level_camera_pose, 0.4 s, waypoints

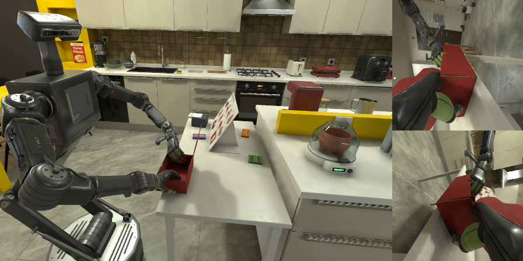R -84 633 721, 61 78 15, -1 -18 98, 10, tips 14 35 123, 21 60 124, 4 59 125, -12 60 121, -28 62 110. L -63 630 927, 65 69 -31, 26 19 95, 4, tips 10 -33 123, 19 -51 124, 3 -52 125, -13 -53 122, -27 -57 109. Base. Camera 1394, 1 43 90, 100 -2 0
R479658430561578515499482598010t500500500i500500500m500500500r500500500l500500500 L484658482565569469526519595004t500500500i500500500m500500500r500500500l500500500 B500500500

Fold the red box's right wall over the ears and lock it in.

R477650431567573513499483599034t501486501i500514501m500514500r500514501l501514500 L483662482566568468527518595000t509467485i500515493m501508496r501505498l500502500
